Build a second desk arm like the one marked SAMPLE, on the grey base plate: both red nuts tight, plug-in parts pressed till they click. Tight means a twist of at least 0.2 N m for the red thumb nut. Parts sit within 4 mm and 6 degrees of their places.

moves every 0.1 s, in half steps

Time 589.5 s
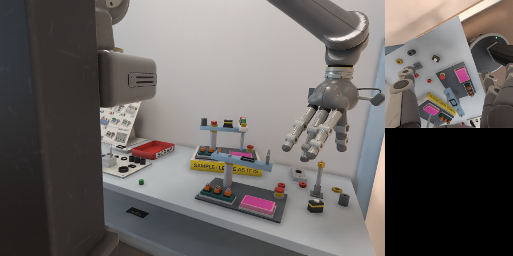C513 R586549400498600499418498443152t500407676i530624657m500591678r470625657e507426425

B554500501
B557500501
B557500501
B553500501
B545500501
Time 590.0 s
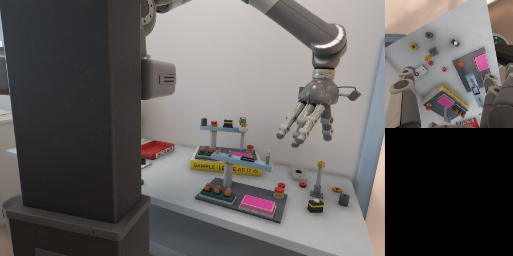C513 R592549428498600499418498443152t500407676i530624657m500591678r470625657e514426455

B534500501
B521500500
hold
hold
R499466496500496500500t500502500m500498500 B500500500
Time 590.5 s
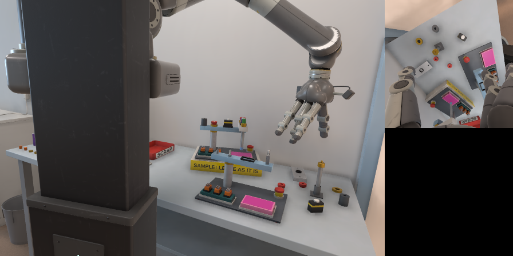C513 R594548438498600499418498443152t500407676i530624657m500591678r470625657e517426465

R500434500500488500500t500510500m500490500
R499414504500464500500t500512500m500488500
R498406498500438500500t500511499m500489499
R498414498500428500500t500509499m500490499
R496430501500426502500t500507500m500489500
